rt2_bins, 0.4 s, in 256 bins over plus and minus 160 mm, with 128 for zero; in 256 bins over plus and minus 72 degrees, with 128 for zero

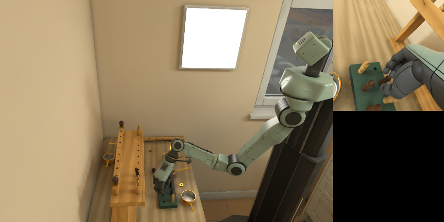R 589 -244 77, 0 0 -100, 91 40 0, 26, tips 19 34 149, 31 79 150, 8 79 150, -14 48 80. Base. Camera 1056 593 1147, -41 -76 -51, -89 45 5

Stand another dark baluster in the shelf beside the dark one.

0 128 128 121 128 128 128 238 128 133 128 128 121 128 128 123 128 128 128 128 128 128 128
